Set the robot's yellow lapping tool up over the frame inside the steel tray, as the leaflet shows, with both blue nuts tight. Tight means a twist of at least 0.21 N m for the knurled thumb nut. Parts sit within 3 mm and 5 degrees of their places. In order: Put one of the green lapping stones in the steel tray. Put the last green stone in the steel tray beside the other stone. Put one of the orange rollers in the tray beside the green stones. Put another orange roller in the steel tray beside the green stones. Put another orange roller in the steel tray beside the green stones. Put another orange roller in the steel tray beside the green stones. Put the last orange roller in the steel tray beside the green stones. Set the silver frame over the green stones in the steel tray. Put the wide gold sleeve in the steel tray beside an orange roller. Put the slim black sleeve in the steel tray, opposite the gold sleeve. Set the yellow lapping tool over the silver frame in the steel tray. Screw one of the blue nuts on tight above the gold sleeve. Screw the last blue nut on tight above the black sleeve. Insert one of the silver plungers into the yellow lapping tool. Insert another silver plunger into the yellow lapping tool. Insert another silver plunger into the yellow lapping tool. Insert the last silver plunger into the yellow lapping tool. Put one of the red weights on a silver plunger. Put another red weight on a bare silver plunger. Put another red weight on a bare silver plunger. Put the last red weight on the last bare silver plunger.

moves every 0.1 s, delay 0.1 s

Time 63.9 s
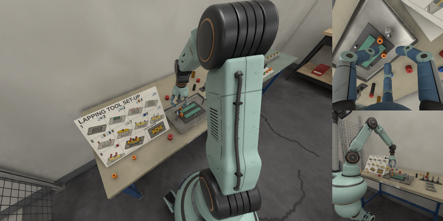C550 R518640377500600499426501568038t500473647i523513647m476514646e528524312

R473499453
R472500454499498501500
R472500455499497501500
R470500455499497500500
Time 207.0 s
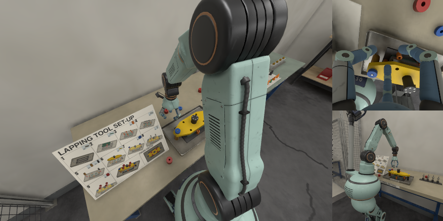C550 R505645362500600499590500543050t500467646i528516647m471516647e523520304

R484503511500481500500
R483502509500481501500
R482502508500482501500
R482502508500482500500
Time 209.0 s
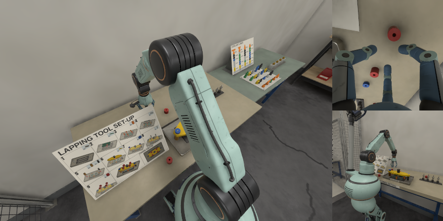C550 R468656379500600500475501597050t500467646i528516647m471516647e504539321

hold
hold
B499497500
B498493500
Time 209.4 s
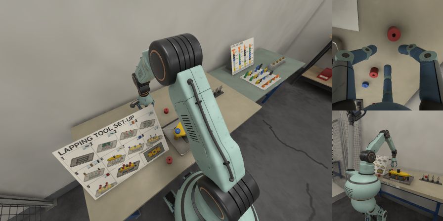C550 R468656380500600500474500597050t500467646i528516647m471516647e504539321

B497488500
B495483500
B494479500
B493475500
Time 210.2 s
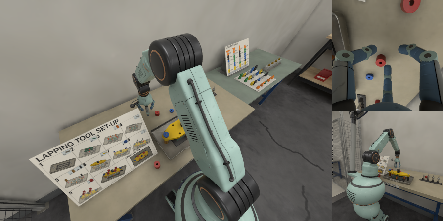C550 R468656380500600500474500597050t500467646i528516647m471516647e504539322

B489464500
B490464500
B490464500
B490465500
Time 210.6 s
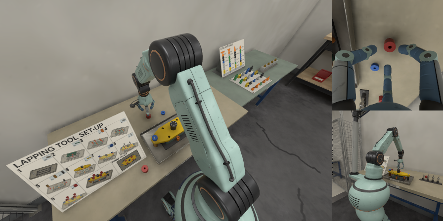C550 R468656380500600500474500597050t500467646i528516647m471516647e502539321

B491467500
B491468500
B492471500
B493475501
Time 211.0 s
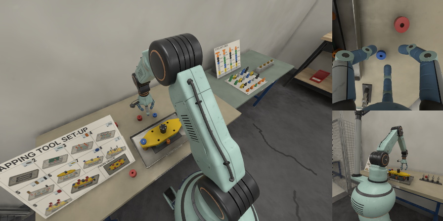C550 R468656380500600500474500597050t500467646i528516647m471516647e504539321

B494479501
B495484500
B497488500
B498492500
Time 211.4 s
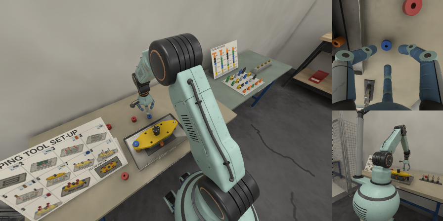C550 R468656380500600500474500597050t500467646i528516647m471516647e503539321

hold
hold
hold
hold
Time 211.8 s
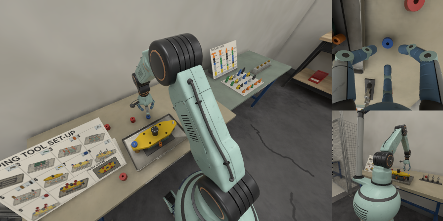C550 R468656380500600500474500597050t500467646i528516647m471516647e504539321

hold
R501508500500498500500
R500517500500495500500t500508498i490494497m510494497
R500523500500493500500t500503500i497498500m503498500
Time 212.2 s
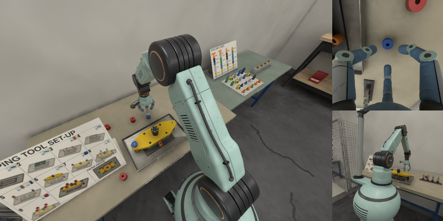C550 R468657380500600500473500596050t500467646i528516647m471516647e503540322

R500525500500492500500t500511497i486492495m515492495
R501523500500494500500t500498501i501501501m499501501
R500519500500497500500i503502501m497502501
R500515500t500495502
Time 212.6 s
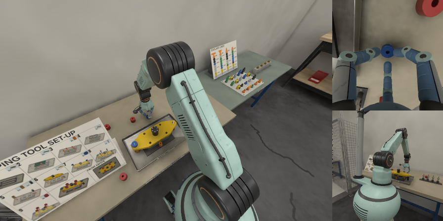C550 R468667380500600500463500593029t500475645i519511644m481511644e501545326

R500511500501499500500
R500506500
hold
hold
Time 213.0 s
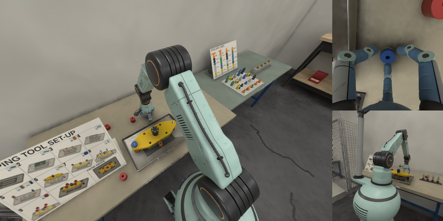C550 R468672380500600500462500592043t500470647i525515646m475515646e500548327

hold
hold
R500500499
hold
R499500500
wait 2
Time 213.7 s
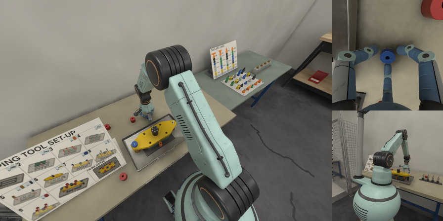C550 R468672380500600500462500592043t500470647i525515646m475515646e500547327

hold
Rt500505500i497498500m504498500
hold
Rt500505500i497498500
Rt500505500i497498500m504498500
Rt500505500i497498500m504498500
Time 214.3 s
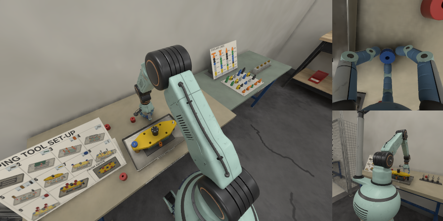C550 R468672380500600500462500592036t500475647i523513646m478513646e500548327

Rt500505500i497498500m504498500
Rt500505500i497498500m504497500
Rt500499500i496498500m499500500
Rt500504498i496498498m504497498
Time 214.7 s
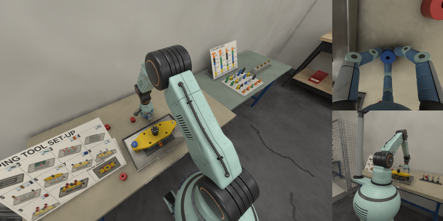C550 R468672380500600500462500592028t500480647i520512647m481512647e500548327

Rt500510495i489494495m511493494
Rt500515493i485491492m518490491
Rt500511495i489493494m514492493
hold
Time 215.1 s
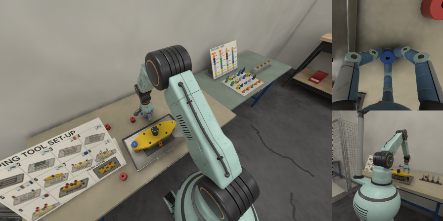C550 R468672380500600500462500592026t500480646i518511646m482511646e500548327

Rm512491494
hold
hold
R500491500500498500500
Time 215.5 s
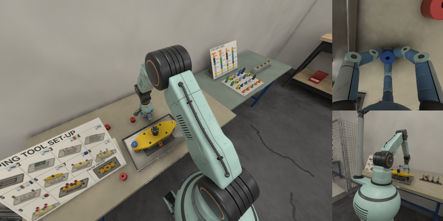C550 R468672380500600500462500592026t500480646i518511646m482511646e500548327

R501482500500496500500
R501473499500493500500
R502467498500490500500
R506462496500486500500
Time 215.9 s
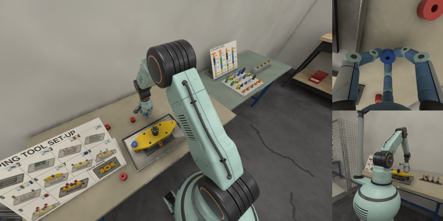C550 R468663379500600500454500589026t500480646i518511646m482511646e502543324

R512460494499484500500
R519464490499483500500t500511495i488492494m513490493
R526471486500483499500t500513494i486491493m514489492
R530479483500482499500t500514494i485490492m516488491
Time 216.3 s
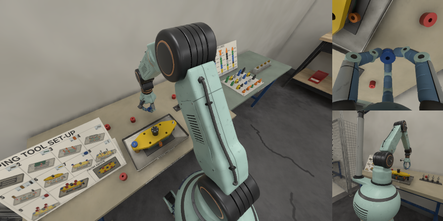C550 R475647376499600500434499575026t500480646i518511646m482511646e508533316

R534486481500482499500t500515493i484490491m517488490
R536493481500483500500
R537498480499483500500
R537500479499483499500
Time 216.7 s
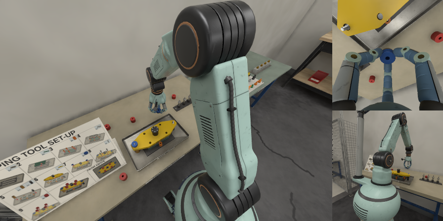C550 R488642368499600501418499557025t500480646i518511645m482511646e517523307

R536501480500484499500
R533502482500486499500
R528502484500489499500
R522504488500492499500
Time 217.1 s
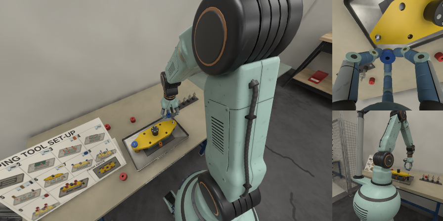C550 R505642359499600500406499534025t500480646i518511645m482511646e524518300

R517505490500494499500t500511495i490492495m511491494
R509503495500496499500
hold
R500500500499500500500
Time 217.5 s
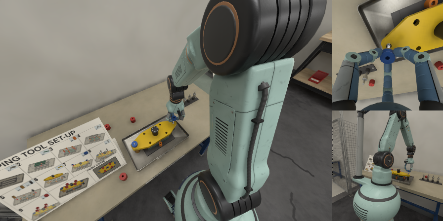C550 R511644355500600501403500526025t500480646i518510646m482511646e526517298

hold
hold
R499504499
R498508498
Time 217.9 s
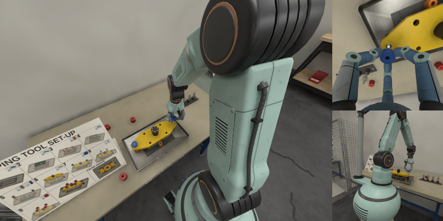C550 R511644355500600500403500526025t500480646i518510646m482511646e526517298

R498508499
R499505500
R500504500
R500505500
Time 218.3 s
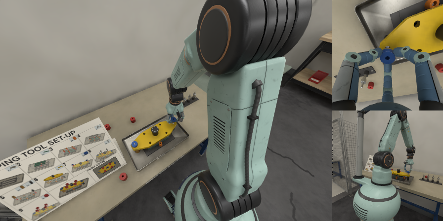C550 R510647355500600500404500526025t500480646i518510646m482511646e525518300

R500506500
R500506500
R500506500
R500506500
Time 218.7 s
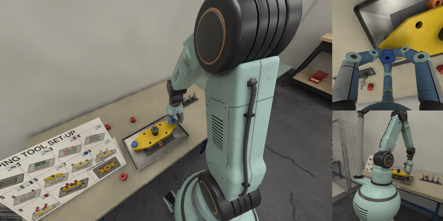C550 R510650355500600500404500526025t500480646i518510646m482511646e525519302

R500504500
hold
Rt500513495i488491494m513489493
Rt500514494i486490493m515488492
R500501500500504500500t500515493i485489491m517487490
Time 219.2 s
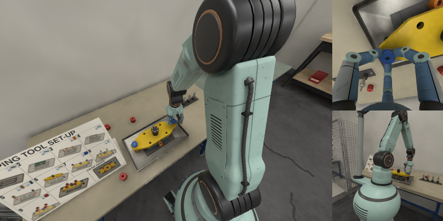C550 R510651355500600500404500526025t500480646i518510646m482511646e524519303

R500501500500522500500
R500501500500542500500m516487491
R500501499500551500500
R500501499500553501500
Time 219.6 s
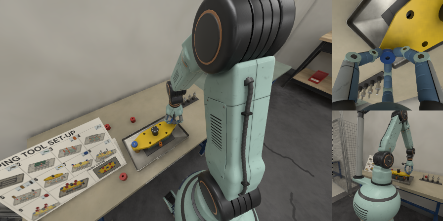C550 R510651355500600500423500564025t500480646i518510645m482511646e524519303

R501501500500554501500
R501501500500554500500
R500501500500552500500
R500501499500553501500
